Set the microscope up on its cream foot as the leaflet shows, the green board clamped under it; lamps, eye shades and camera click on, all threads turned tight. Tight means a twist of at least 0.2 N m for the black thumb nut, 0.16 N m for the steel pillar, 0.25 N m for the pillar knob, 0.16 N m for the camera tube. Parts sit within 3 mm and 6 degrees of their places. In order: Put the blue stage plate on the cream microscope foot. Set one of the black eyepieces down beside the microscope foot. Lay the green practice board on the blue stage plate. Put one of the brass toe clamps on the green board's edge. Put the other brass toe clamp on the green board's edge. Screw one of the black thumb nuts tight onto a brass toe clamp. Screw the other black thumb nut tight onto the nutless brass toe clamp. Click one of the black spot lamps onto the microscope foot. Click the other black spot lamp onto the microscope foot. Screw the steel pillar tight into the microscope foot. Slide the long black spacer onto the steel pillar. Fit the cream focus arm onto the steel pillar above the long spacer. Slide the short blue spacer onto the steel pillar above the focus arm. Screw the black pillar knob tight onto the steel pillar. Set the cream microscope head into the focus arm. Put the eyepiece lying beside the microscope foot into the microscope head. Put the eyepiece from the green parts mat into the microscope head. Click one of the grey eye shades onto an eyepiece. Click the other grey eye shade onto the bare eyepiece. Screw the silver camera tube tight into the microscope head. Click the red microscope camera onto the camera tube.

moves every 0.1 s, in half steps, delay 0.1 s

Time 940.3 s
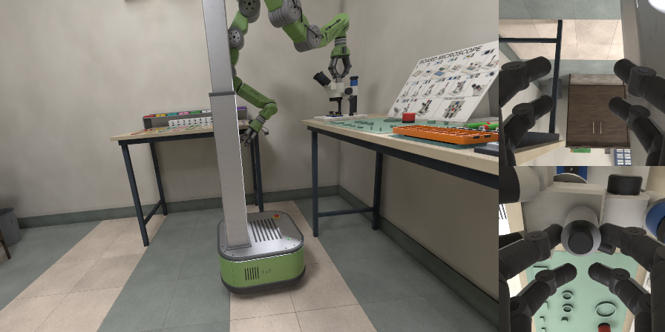C515 R624470584500600501599500513026t519479647i518521647m482514645r482487645e568432536 L485551592433574498503500400050t518533647i518467647m482467647r482533647e471452594

R500498498500488500500t500501500i500499500m500499500r500501500
R502498498500472500500t500499500i500501500m500500499r500500499
R506498501500438500500m500501499r500499499
R511500504500408500500t500498500i500502500m500502500r500498500
R512498508500394500500t500497500i500502500m500503500r500497500
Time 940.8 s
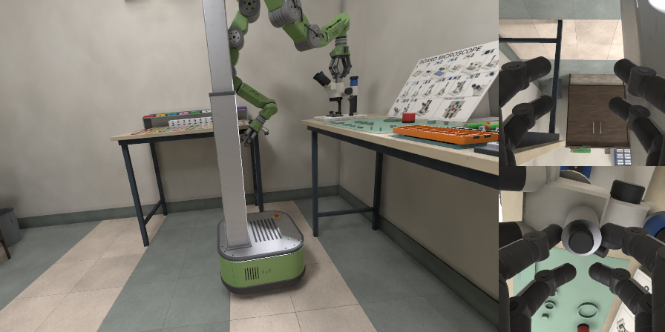C515 R625469584499600500593500536029t519478647i518523647m482514645r482487645e569430536 L485551592433574498503500400050t518533647i518467647m482467647r482533647e471452594

R510498510502390500500t500495500i500505500m500508501r500492501
R506498511502388500500t500497499i500503499m500509501r500491501
R502498512500388500500i500501499r500492501
R499498515500390498500t500501500i500499500m500505501r500495501
R497498515502390500500
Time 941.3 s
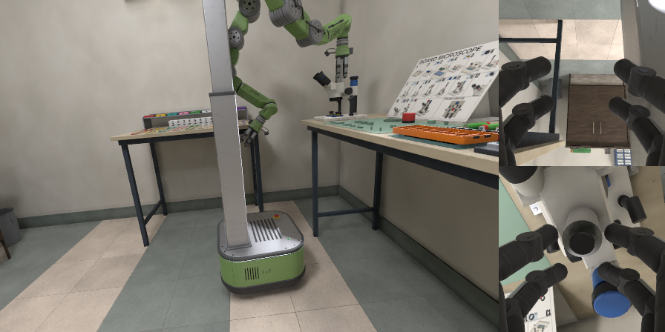C515 R627470587499600500518500598037t519474647i518526646m482522646r482478646e571426538 L485551592433574498503500400050t518533647i518467647m482467647r482533647e471452594

R495498513502390500500
R492498512502390500500
R488498511500388500500r500499500
R484498509500388500500
R483498506502390500500
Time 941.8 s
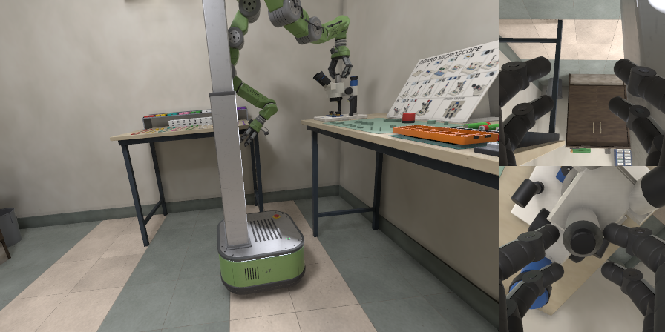C515 R626469591499600500425500566035t519475647i518525647m482525646r482475646e571422540 L485551592433574498503500400050t518533647i518467647m482467647r482533647e471452594

R482498502502390500500
R481498498500388500500
R480498494500390500500e486490493
R482500491500390500500e485490489
R485500489502390500500
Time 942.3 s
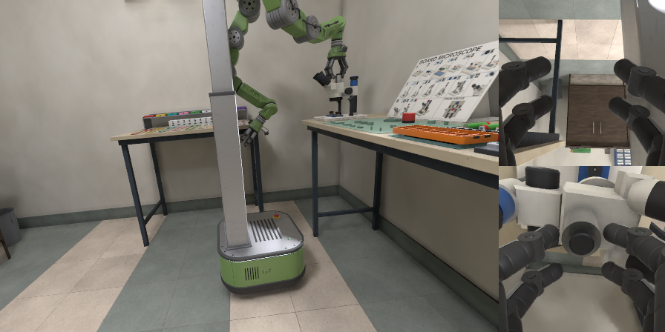C515 R622469592500600500405500469035t519475647i518525647m482525646r482475646e567421539 L485551592433574498503500400050t518533647i518467647m482467647r482533647e471451594

R487500486500388500500
R489498484500388500500
R492498481500390500500
R496498480500390500500
R498498482500388500500
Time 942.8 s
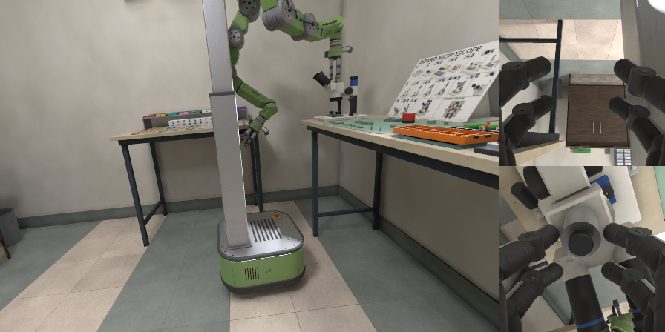C515 R619470588500600500487500401035t519475647i518525647m482525646r482475646e564419535 L485551592433574498503500400050t518533647i518467647m482467647r482533647e471451594

R500498482500388500500
R505498483500390500500
R507500484500396500500
R506498489500434500500
hold
